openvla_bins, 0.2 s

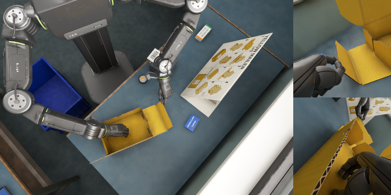R -136 182 1016, 10 47 88, 95 -32 6, 29, tips 12 19 104, 18 61 105, 4 59 106, -10 60 102, -23 61 92. L 71 5 1030, -26 44 86, -54 -80 25, 0, tips 28 -69 75, 24 -87 104, 4 -34 54, -8 -32 49, -19 -32 46. Base. Camera 1045, 1 -26 -96

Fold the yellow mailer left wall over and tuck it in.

128 127 128 128 128 128 90 128 128 128 128 127 128 128 128 128 128 128 128 128 128 128 135 129 130 122 141 150 2 127 130 129 128 128 128 128 128 128 128 128 128 128 128 128 128 128 128
